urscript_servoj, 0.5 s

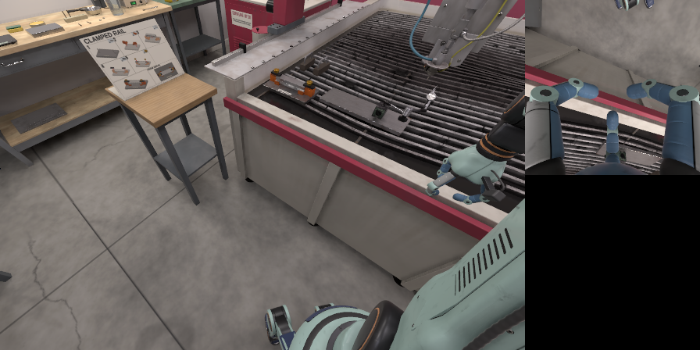R joints 54 8 111 8 56 -91, 243 -336 1055, 0 0 -100, 85 53 0, 43, tips 0 -30 132, 26 15 132, -25 15 132. Torso joints 269. Base. Head -12 52. Camera 46 195 1512, 60 -13 -79, -21 -98 0
servoj([0.9487, 0.1475, 1.9340, 0.1387, 0.9782, -1.5814])
rq_move(178)
set_thumb([0.000, -0.030, 0.132])
set_index([0.026, 0.015, 0.132])
set_middle([-0.025, 0.015, 0.132])
set_torso([0.269])
set_base([0.000, 0.000, 0.0000])
set_head([-0.2094, 0.9063])

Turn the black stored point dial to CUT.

servoj([0.9492, 0.1477, 1.9340, 0.1394, 0.9782, -1.5824])
set_middle([-0.026, 0.015, 0.132])
set_base([-0.147, -0.066, 0.0325])
set_head([-0.2093, 0.9044])
